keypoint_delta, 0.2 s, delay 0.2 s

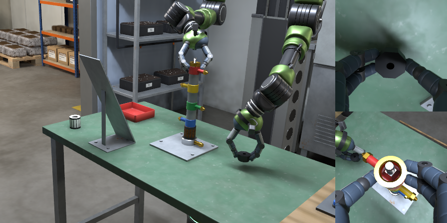R 107 273 1300, -2 72 -69, -100 0 3, 32, tips 0 -25 145, 12 24 146, -12 25 146. L 274 517 1137, 0 100 0, -99 0 15, 32, tips 0 25 145, 12 -24 146, -12 -25 146. Base. Camera 563, 2 32 95, 100 -5 0

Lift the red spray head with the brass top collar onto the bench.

R497439502484500500514500500t500509498i500495499m500494498 L499521500515500497487500502t500489497i500508498m500511497 B500500500
